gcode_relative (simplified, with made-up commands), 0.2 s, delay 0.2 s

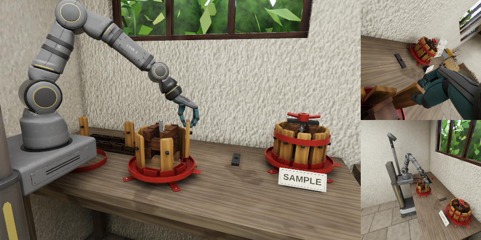R 338 -387 200, 0 0 -100, 36 -93 0, 9, tips 13 28 104, 20 49 105, 6 49 105. Base. Camera -474 -676 444, 90 35 -26, 37 -93 0

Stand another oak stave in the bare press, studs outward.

G91 G1 X0.0 Y0.0 Z0.0 A0.0 B0.0 C0.0 S0.0
